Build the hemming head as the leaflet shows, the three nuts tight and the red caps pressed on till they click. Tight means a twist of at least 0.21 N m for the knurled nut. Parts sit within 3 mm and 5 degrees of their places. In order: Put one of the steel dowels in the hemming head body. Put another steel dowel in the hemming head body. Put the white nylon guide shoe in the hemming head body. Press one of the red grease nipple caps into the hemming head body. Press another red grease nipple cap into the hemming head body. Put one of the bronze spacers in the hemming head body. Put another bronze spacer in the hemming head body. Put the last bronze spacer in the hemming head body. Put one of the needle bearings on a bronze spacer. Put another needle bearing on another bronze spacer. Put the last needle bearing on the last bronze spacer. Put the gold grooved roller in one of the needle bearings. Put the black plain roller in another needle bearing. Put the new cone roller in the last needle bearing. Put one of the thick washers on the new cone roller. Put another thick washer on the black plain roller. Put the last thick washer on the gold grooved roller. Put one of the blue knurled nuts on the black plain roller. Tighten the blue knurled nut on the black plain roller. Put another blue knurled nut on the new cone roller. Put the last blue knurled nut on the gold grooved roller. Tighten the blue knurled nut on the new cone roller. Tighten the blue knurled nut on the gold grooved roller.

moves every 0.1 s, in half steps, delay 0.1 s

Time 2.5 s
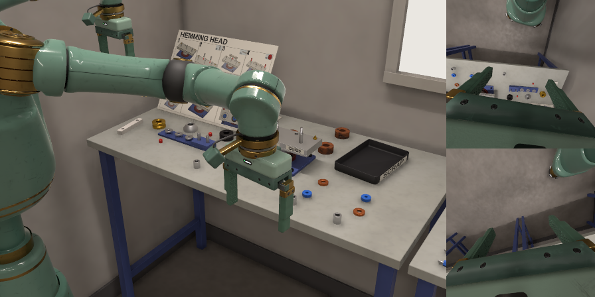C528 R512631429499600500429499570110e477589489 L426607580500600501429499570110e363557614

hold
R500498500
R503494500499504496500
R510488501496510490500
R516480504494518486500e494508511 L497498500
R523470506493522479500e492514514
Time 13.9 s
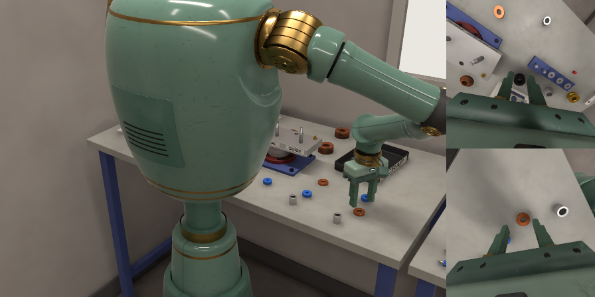C528 R590698532499600500408499461048e604604472 L492665631500600500404500526029e422590636

R500500500 L432578540501484499500
L435576537500486500500
L448566530500488500500
L463554520501492499500
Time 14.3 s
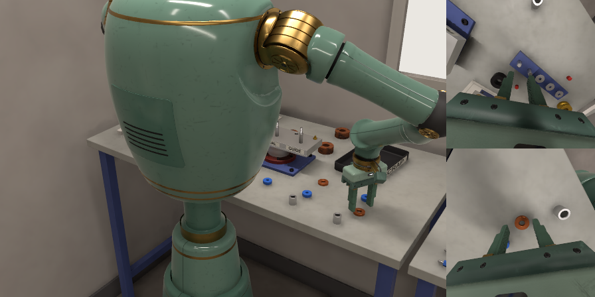C528 R590699532500600500408500461048e604604472 L478682639500600499401500516029e414595632

L480530511
L493510504500498500500
L500500500
hold
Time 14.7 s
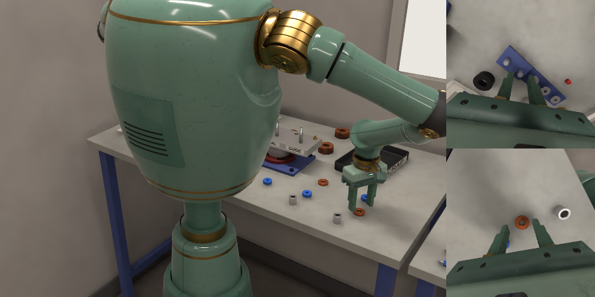C528 R590699532500600500408500461048e604604472 L474688641500600500401500513029e413596631

hold
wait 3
L501498499
hold
hold
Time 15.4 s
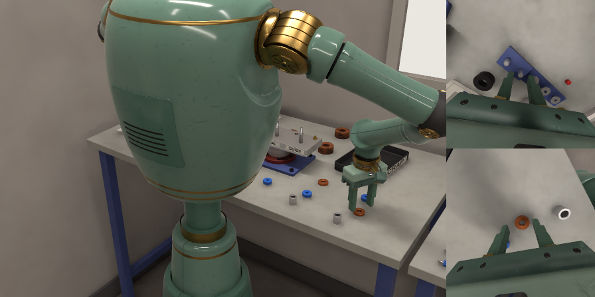C528 R590699532500600500408500461048e604604472 L475688641500600500401500513029e413596631

hold
L499524501
L499544501503500500500
L497536500
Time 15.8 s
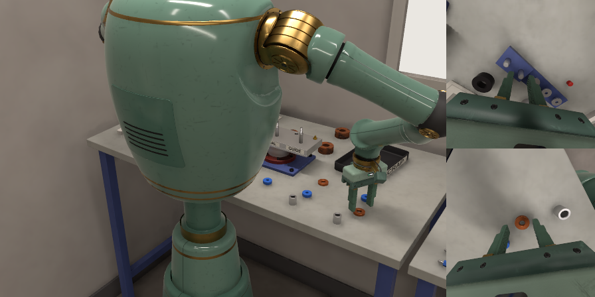C528 R590699532500600500408500461048e604604472 L475693641500600500401500513029e415599631

L500514500500500500500
L499504499
hold
hold
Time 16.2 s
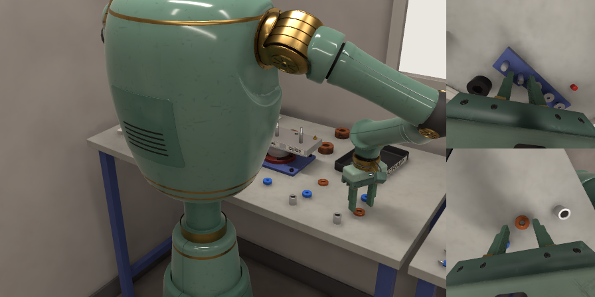C528 R590699532500600500408500461048e604604472 L474695641500600500401500513029e415600631

L500500500500500500472
hold
L500498500
hold
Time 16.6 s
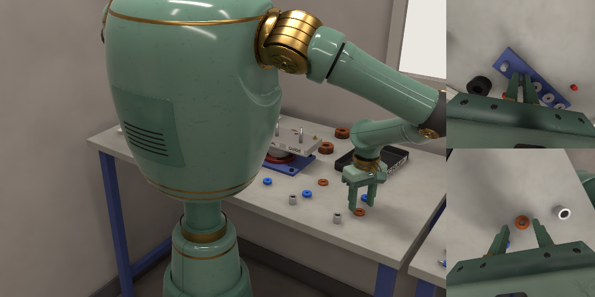C528 R590699532500600500408500461048e604604472 L474695641500600500401500513011e415600631

L500494500
L500466500
L504436499
L528420489500506500500
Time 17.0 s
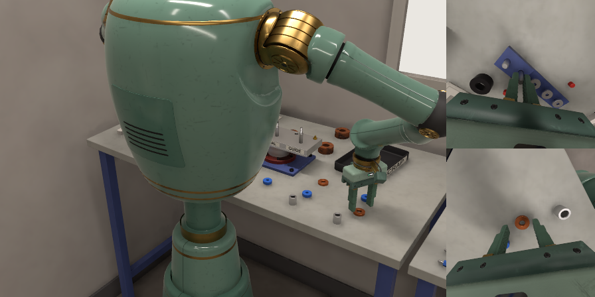C528 R590699532500600500408500461048e604604472 L475688641500600501401500513011e413596631

L555420479500510500500
L576426472499514501500
L586432467499516501500
L588434466500516500500
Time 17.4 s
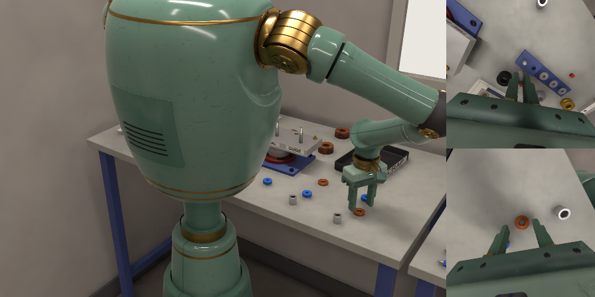C528 R590699532500600500408500461048e604604472 L490671636500600500403500523011e422593635

L585436466500516500500
L586436464500516500500
L588436466500516500500
L589440467500516500500
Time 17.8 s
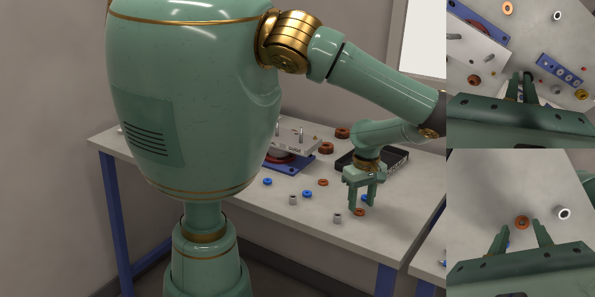C528 R590699532500600500408500461048e604604472 L509658629500600501406500534011e439589638

L590450466500516500500
L593480463500518500500
L597512462499518499500
L595536462500518497500
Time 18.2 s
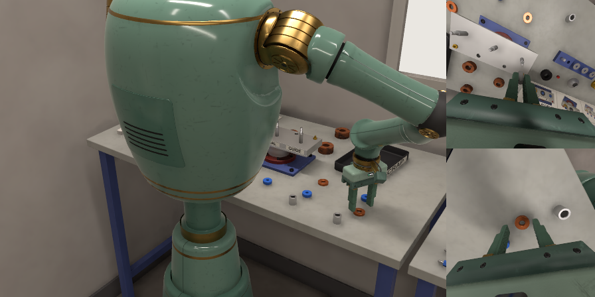C528 R590698532500600500408500461048e604604472 L527652623499600500411499545011e454586637

L592550464500518497500
L589556464501518499500
L586558464501516499500
L569556473501512499500
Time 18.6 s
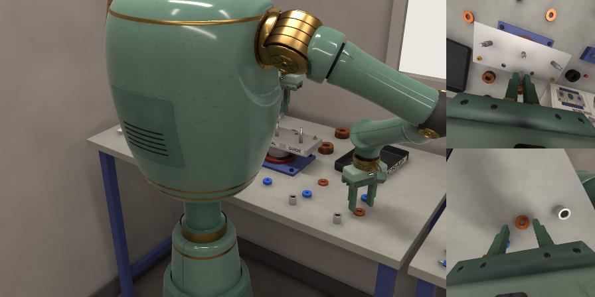C528 R590699532500600500408500461048e604604472 L549664615499600500418499557011e480595625

L547550481501508496500
L523532491501506496500
hold
hold
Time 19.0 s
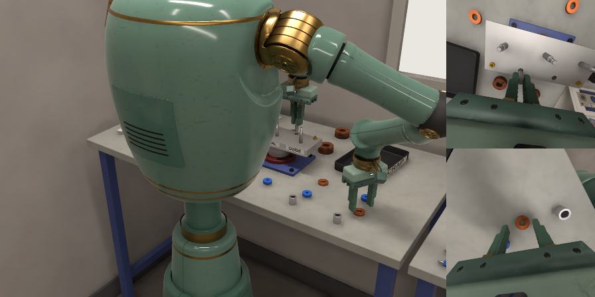C528 R590699532500600500408500461048e604604472 L556671612500600501421500561011e486599618

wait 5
L499500501
hold
hold
hold
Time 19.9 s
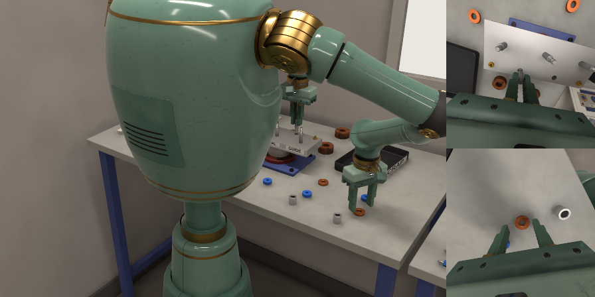C528 R590699532500600500408500461048e604604472 L556671613500600501421500561011e486600618

L500506500
L501510499
L501510499501500501500
L500508500501502501500
L499508499500516500500
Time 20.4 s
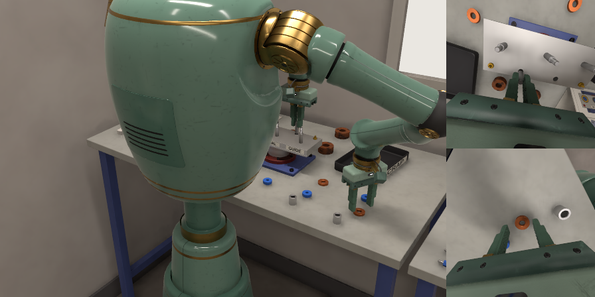C528 R590699532500600500408500461048e604604472 L556673612500600501421499561011e487601617

L497510500500528500500
L499508501500520500500
hold
hold
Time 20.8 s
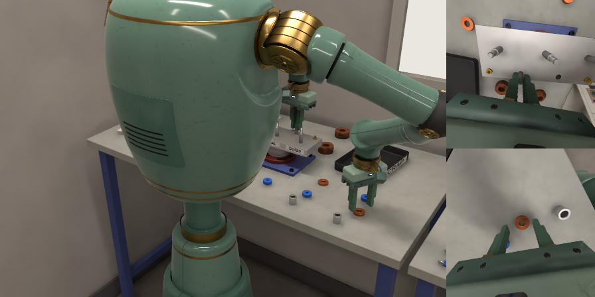C528 R590699532500600500408500461048e604604472 L556675612499600501430499571011e487602616

L500508500
L500516500
L500516500
L500510500500502500515
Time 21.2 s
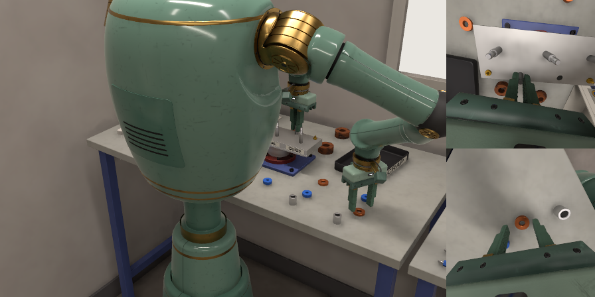C528 R590699532500600500408500461048e604604472 L556677612499600501430499571011e487603615

L500504500500502500511
L500502500
hold
L499494501500500500506
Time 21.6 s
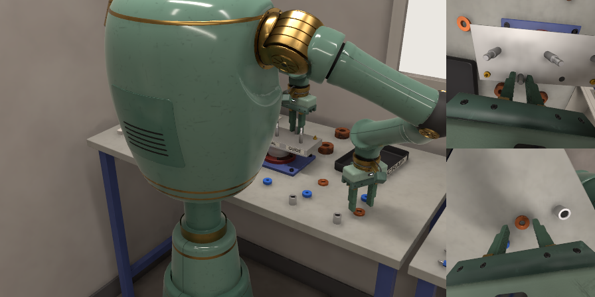C528 R590699532500600500408500461048e604604472 L556678612499600501431499572022e487603615

L496468501
L489440503500498500500
L462428513
L432428523500496500500
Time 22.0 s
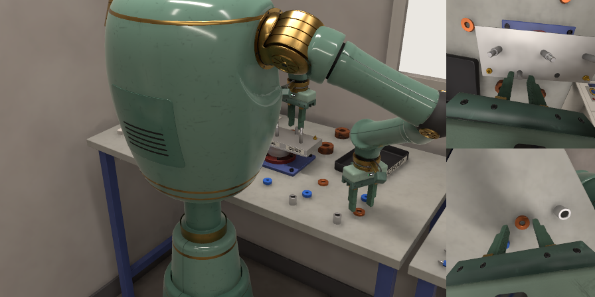C528 R590699532500600500408500461048e604604472 L554670613500600501430499571028e482598622

L411440530500494500500
L403456533499494501500
L398472534499494501500
L395482534499494501500
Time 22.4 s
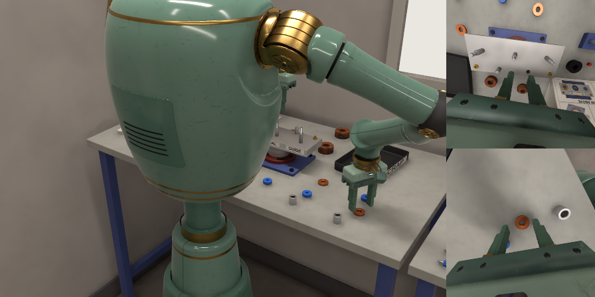C528 R590699532500600500408500461048e604604472 L535658619500600501427500569028e462592634

L393494534499494501500
L394508536499494501500
L401532531500494503500
L410556529500496503500
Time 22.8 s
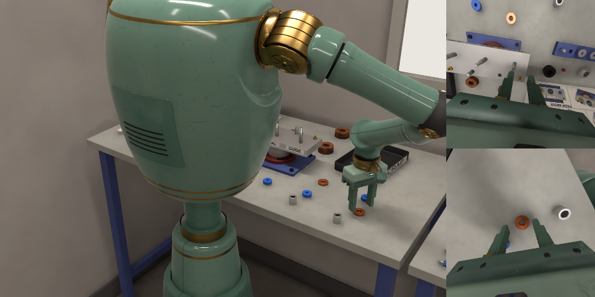C528 R590698532500600500408500461048e604604472 L513659626501600501424500565028e440591638

L417570527499496501500
L421574526499496501500
L421574526500496500500
L424572526500494500500
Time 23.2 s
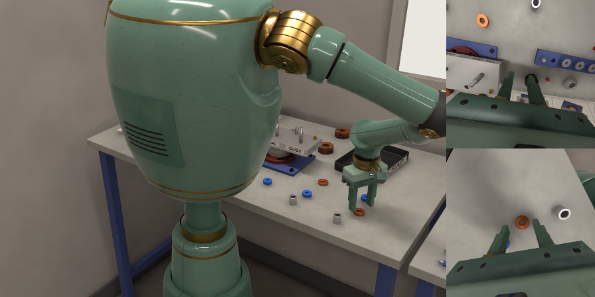C528 R590699532500600500408500461048e604604472 L495674632500600500423500563028e425597634

L438566520
L455554514
L476530507
L493510501
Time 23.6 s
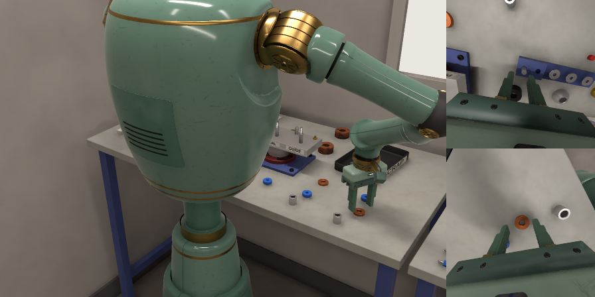C528 R590698532500600500408500461048e604604472 L482687635499600500421500561028e418600631

hold
hold
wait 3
L501498499
hold
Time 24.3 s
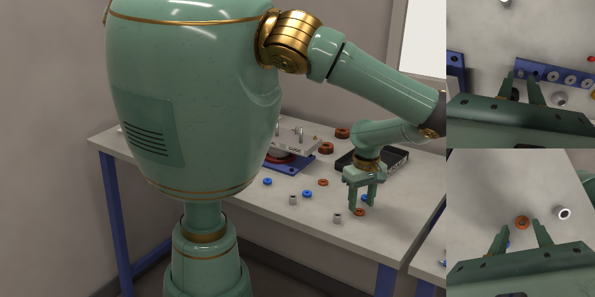C528 R590699532500600500408500461048e604604472 L482687635500600500421500561028e418600631

hold
hold
L499524499501498499500
L497546500
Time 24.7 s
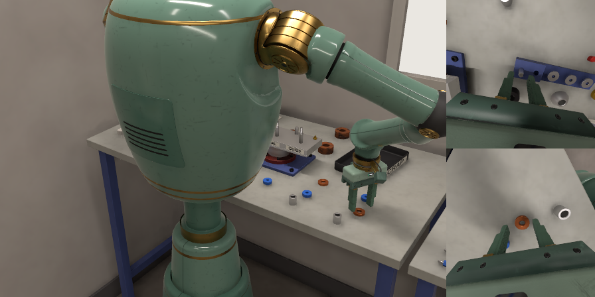C528 R590698532500600500408500461048e604604472 L482689635500600501421500561028e418601631

L497538500e511514497
L499516501
L501504501
hold
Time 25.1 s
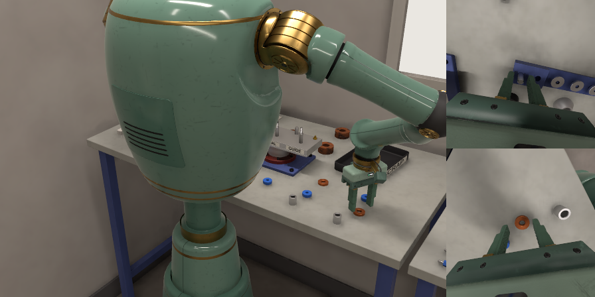C528 R590699532500600500408500461048e604604472 L482695636500600501421500561028e420603631

hold
L499500499500500500472
hold
hold
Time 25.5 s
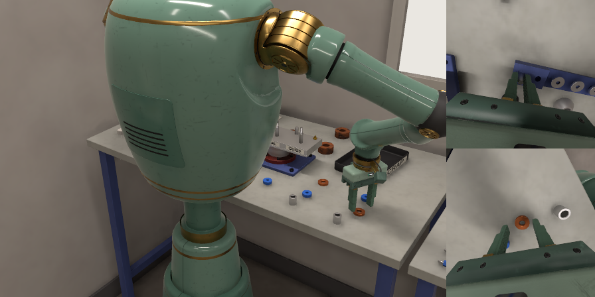C528 R590699532500600500408500461048e604604472 L482695635500600501421500561011e420603631

hold
L500494500
L500468500
L506440500
L531426494
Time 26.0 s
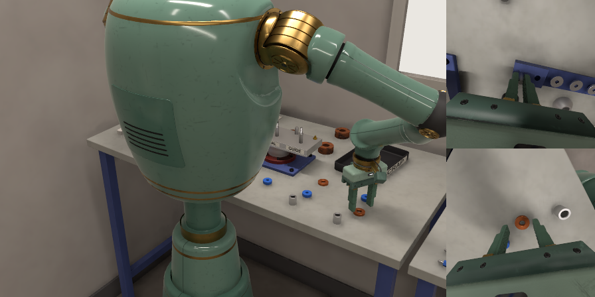C528 R590699532500600500408500461048e604604472 L482692635500600501421500561011e419602631

L558424487
L575428484
L583432484
L585434483
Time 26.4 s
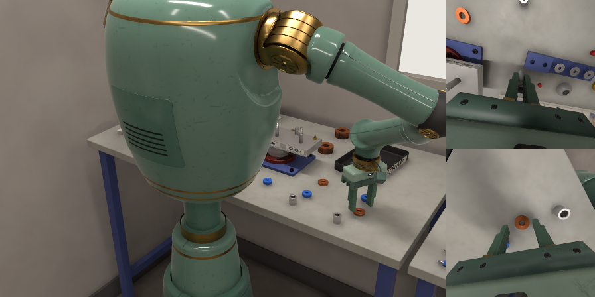C528 R590699532500600500408500461048e604604472 L495674633500600501421500561011e429596635

L585434483
L585436483
L586440481
L586458481
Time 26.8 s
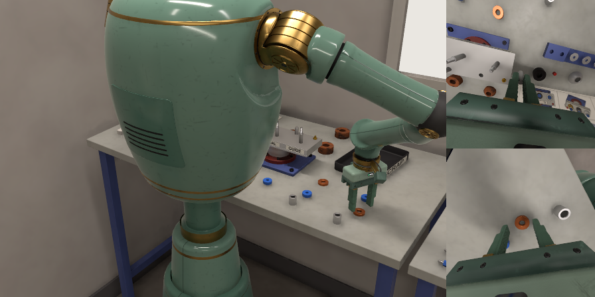C528 R590699532500600500408500461048e604604472 L514660630500600501421500561011e446591638

L586486481
L582528483
L574558486
L554568489
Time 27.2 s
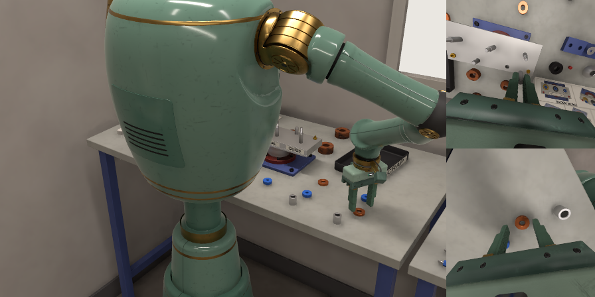C528 R590699532500600500408500461048e604604472 L532661627499600500421499561011e464594633

L533560493
L514536497
hold
hold
